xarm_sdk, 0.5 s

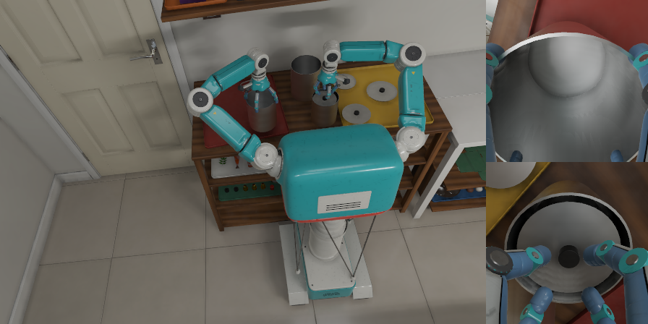R 409 -34 164, 2 3 -100, 1 100 3, 40, tips 0 -27 123, 27 0 123, 0 27 123, -27 0 123. L 397 253 181, -1 0 -100, 34 94 0, 124, tips 0 68 124, 69 0 124, 0 -69 123, -68 0 124. Base. Camera -740 289 1267, 60 5 -80, -6 -99 -11
right.set_servo_cartesian([409.4, -34.3, 164.2, 178.5, 1.3, 179.5])
right.set_gripper_position(271)
right.move_thumb(0.0, -26.5, 123.3)
right.move_index(26.7, 0.0, 123.1)
right.move_middle(0.0, 27.1, 123.5)
right.move_ring(-26.7, 0.0, 123.4)
left.set_servo_cartesian([397.3, 252.8, 181.2, 179.9, -0.4, 160.1])
left.set_gripper_position(837)
left.move_thumb(0.0, 68.5, 123.9)
left.move_index(68.7, 0.0, 123.5)
left.move_middle(0.0, -69.1, 123.3)
left.move_ring(-68.3, 0.0, 123.6)
base.move(0.0, 0.0, 0.0)

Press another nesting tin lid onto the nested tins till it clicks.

right.set_servo_cartesian([457.4, -66.5, 166.7, 179.1, 1.0, 179.6])
right.move_index(26.6, 0.0, 123.2)
right.move_middle(0.0, 27.0, 123.5)
right.move_ring(-26.8, 0.0, 123.5)
left.set_servo_cartesian([397.1, 252.7, 181.9, 179.9, -0.4, 160.1])
left.set_gripper_position(737)
left.move_thumb(0.0, 28.3, 126.1)
left.move_index(6.7, 3.0, 118.5)
left.move_middle(0.0, -7.9, 119.6)
left.move_ring(-6.3, 3.0, 118.6)
base.move(0.1, 0.0, 0.0)
